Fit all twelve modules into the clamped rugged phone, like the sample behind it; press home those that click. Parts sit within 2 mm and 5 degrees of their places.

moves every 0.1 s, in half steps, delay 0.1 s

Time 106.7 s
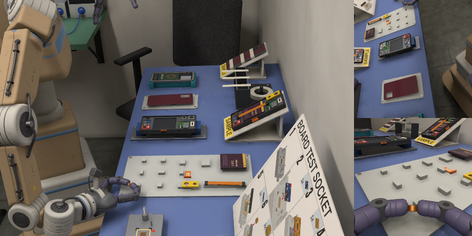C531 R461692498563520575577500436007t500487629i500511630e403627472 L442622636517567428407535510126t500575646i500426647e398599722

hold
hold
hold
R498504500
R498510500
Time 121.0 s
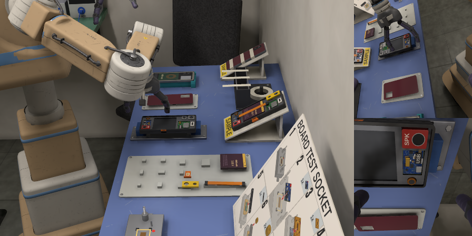C531 R467679573497593538400495504115t500434648i500566649e466612495 L442622636517567427407535510126t500575646i500426647e398599722

hold
hold
R508490490499494494500t500512500i500488500
R520484480496486489500i500488500e507472493
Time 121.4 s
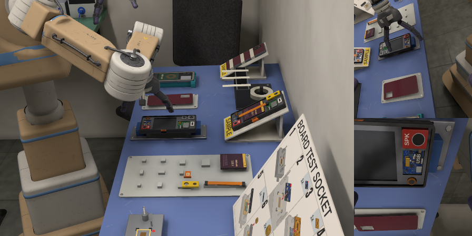C531 R467679573497593538400496504126t500426646i500574647e466612495 L442622636517567427407535510126t500575646i500426647e398599722

R536484464493474483500t500511499i500489499e508460488
R551486451489462476500t500507499i500490499e505454483
R567490438484452471500t500505500i500489500e500462482
R580492429481446467500t500505500i500488500e496468482
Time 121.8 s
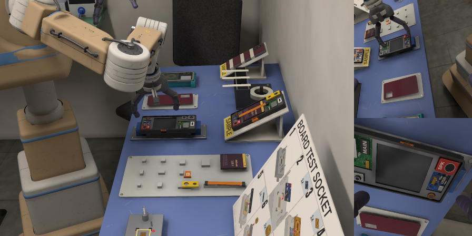C531 R477677565503595532402510481100t500441646i500558646e467605491 L442622636517567427407535510126t500575646i500426647e398599722

R586496422477440466500t500505500i500488500
R591498417473434465500t500507500i500488500
R593500412469430465500t500508500i500488500
R593504412467432468500t500508500i500495500
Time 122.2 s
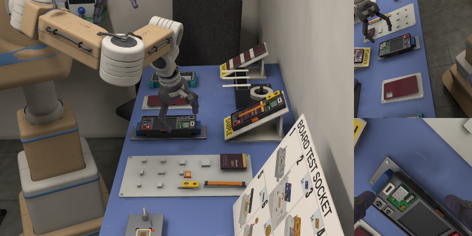C531 R496677547515597519425524439079t500448646i500544647e465599487 L442622636517567427407535510126t500575646i500426647e398599722

R590508417468436472500t500508500i500495500
R583512424469440476500t500508500
R574514432469446478500t500508500
R564516442470452482500t500500499i500494500
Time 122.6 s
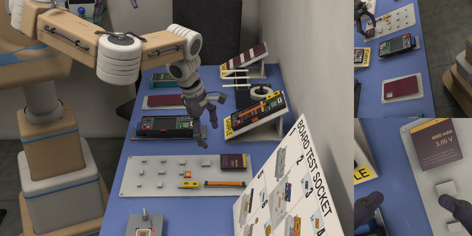C531 R515679530527596507465516408063t500458646i500538647e464597485 L442622636517567428407535510126t500575646i500426647e398599722

R552520453475462487500t500503500i500490499
R542522465480470490500t500502500i500498500
R526524476486480493500i500503500
R512522487493488493500
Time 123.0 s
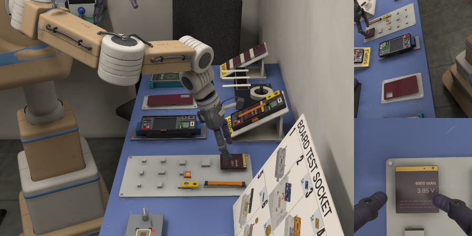C531 R526684520534594499491502400053t500462646i500532646e465598486 L442622636517567428407535510126t500575646i500426647e398599722

R503512495
hold
hold
hold
hold
